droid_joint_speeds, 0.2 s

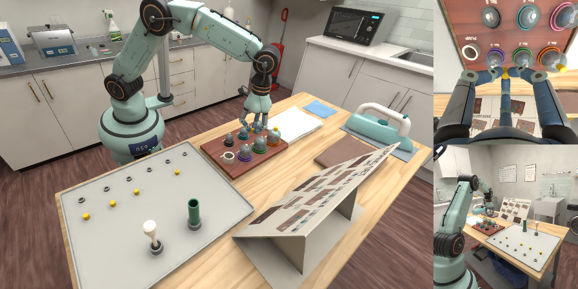R joints -33 27 75 -6 70 -25, 464 297 139, -1 -1 -100, 50 87 -1, 10, tips 0 -13 144, 11 6 144, -11 6 144. Torso joints 204. Base. Camera 872 -198 588, -60 47 -65, 60 80 4

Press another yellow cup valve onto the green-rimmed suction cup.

[-0.21, 0.40, -0.54, -0.02, 0.17, 0.20, 1.00, 0.000, 0.000, 0.000, 0.000, 0.000, 0.000, 0.000, 0.000, 0.000, 0.000, 0.000, 0.000, 0.00]
